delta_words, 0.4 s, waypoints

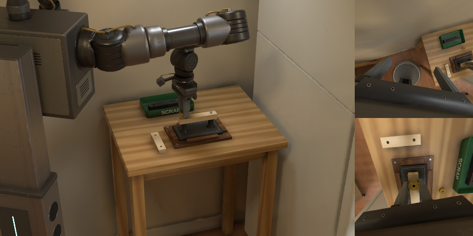R 14 1025 1792, 0 100 0, -43 0 90, 26. L -412 759 1839, 8 94 34, 98 0 -22, 110. Base. Camera 1930, -1 51 86, 100 1 0

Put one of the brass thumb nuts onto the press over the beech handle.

R down 3 near 1 close 6 L right 0 B500500500
